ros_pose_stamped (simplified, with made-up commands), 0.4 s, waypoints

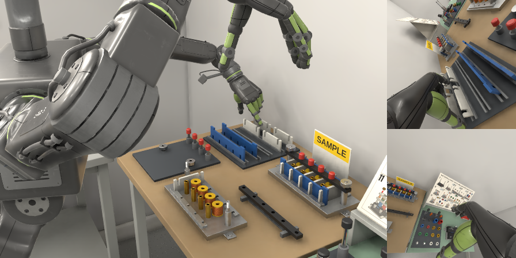R 424 -219 1335, 0 0 -100, 100 0 0, 96, tips 15 -12 123, 21 106 124, 4 106 125, -13 107 122, -28 104 102. L 573 479 921, 28 12 -95, -39 92 0, 68, tips 15 10 123, 15 -103 124, 6 -43 74, -10 -40 66, -21 -39 59. Base. Camera 251 -884 1542, 8 90 -43, 99 -11 -3
right_pose: {position: {x: 0.4242, y: -0.2188, z: 1.3347}, orientation: {x: 0.707, y: 0.707, z: -0.001, w: 0.000}}
right_gripper: {position: 0.0960}
right_thumb: {thumb_x: 0.0150, thumb_y: -0.0120, thumb_z: 0.1231}
right_index: {index_x: 0.0211, index_y: 0.1056, index_z: 0.1242}
right_middle: {middle_x: 0.0040, middle_y: 0.1063, middle_z: 0.1253}
right_ring: {ring_x: -0.0125, ring_y: 0.1067, ring_z: 0.1216}
right_little: {little_x: -0.0281, little_y: 0.1044, little_z: 0.1022}
left_pose: {position: {x: 0.5733, y: 0.4792, z: 0.9208}, orientation: {x: -0.196, y: 0.969, z: 0.031, w: 0.151}}
left_gripper: {position: 0.0684}
left_thumb: {thumb_x: 0.0148, thumb_y: 0.0100, thumb_z: 0.1234}
left_index: {index_x: 0.0147, index_y: -0.1034, index_z: 0.1244}
left_middle: {middle_x: 0.0064, middle_y: -0.0433, middle_z: 0.0743}
left_ring: {ring_x: -0.0097, ring_y: -0.0400, ring_z: 0.0662}
left_little: {little_x: -0.0210, little_y: -0.0394, little_z: 0.0595}
base: {forward: 0.0000, left: 0.0000, turn_left: 0.000}

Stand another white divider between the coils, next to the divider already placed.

right_pose: {position: {x: 0.4243, y: -0.2188, z: 1.3346}, orientation: {x: 0.707, y: 0.707, z: 0.000, w: -0.001}}
right_thumb: {thumb_x: 0.0149, thumb_y: -0.0120, thumb_z: 0.1231}
left_pose: {position: {x: 0.5736, y: 0.4788, z: 0.9018}, orientation: {x: -0.192, y: 0.969, z: 0.030, w: 0.150}}
left_gripper: {position: 0.0685}
left_thumb: {thumb_x: 0.0147, thumb_y: 0.0104, thumb_z: 0.1242}
left_index: {index_x: 0.0147, index_y: -0.1033, index_z: 0.1248}
left_middle: {middle_x: 0.0064, middle_y: -0.0433, middle_z: 0.0736}
left_ring: {ring_x: -0.0097, ring_y: -0.0402, ring_z: 0.0656}
left_little: {little_x: -0.0216, little_y: -0.0394, little_z: 0.0594}
base: {forward: 0.0001, left: 0.0001, turn_left: 0.000}
